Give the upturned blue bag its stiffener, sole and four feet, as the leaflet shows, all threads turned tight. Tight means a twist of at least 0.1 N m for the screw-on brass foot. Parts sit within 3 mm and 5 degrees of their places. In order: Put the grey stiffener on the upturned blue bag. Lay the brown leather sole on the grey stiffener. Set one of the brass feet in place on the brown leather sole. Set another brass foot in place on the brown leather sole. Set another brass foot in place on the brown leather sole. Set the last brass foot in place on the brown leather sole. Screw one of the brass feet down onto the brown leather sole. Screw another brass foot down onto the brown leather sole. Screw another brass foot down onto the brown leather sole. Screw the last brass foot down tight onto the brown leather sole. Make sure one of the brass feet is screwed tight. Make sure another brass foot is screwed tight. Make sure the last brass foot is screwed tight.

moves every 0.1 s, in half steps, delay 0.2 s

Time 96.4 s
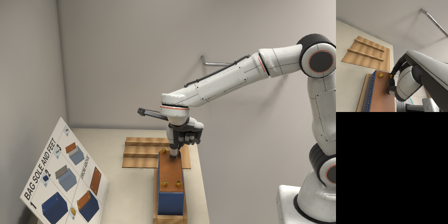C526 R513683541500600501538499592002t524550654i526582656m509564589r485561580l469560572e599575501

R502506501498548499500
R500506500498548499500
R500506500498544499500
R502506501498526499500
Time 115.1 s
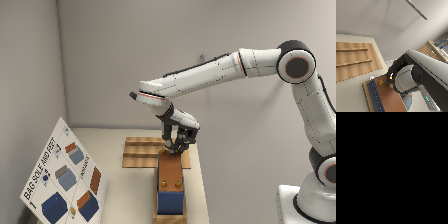C526 R512678541499600501583500556005t521554675i534580678m508581677r486558582l470557575e585582504

hold
Rt502522492i497490496
R503504499t501511497i499495499m500495498r499500500
R504500500t500499500i501500500m500500501r500499501
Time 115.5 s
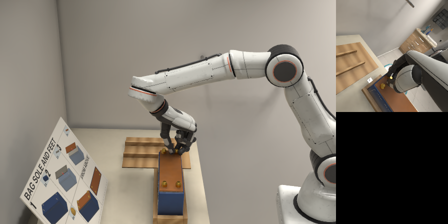C526 R512678541500600500591500541005t522554675i534580677m508581677r486560580l469559573e581584507

R504498500500470500500i500501500m500501500
R503498499500422500500t500499500i500502500m500502500
R504496497503394499500t500499500i500503500m500503500
R504496497503388499500m500502500
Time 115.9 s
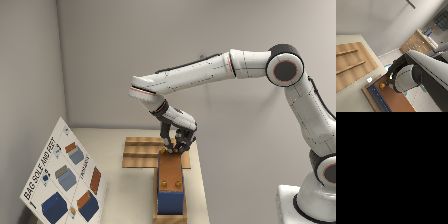C526 R512678541500600500587500549008t522552676i535581677m508582678r486559580l469559573e583583506

R503496499502390501500t499499499
R504496500502394501500i500499499
R505496498502398501500t499498501i499498501m501497501r500498513l501496512
R504496500501402503500t499496501i499498501m501496500
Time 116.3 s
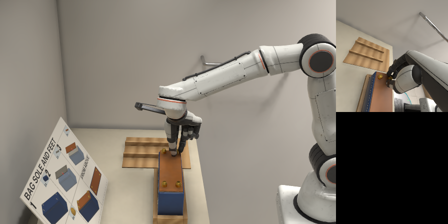C526 R512678541501600499524500597012t523551676i535584677m508584678r486559580l469559573e604573501

R505496503501408503500i499498501m501501500
R503500502501438503500i500495500
R502504501t500503499i500498499m500498499
R502506501499528502500t501514496i499494497m500491497r500501498l500501498
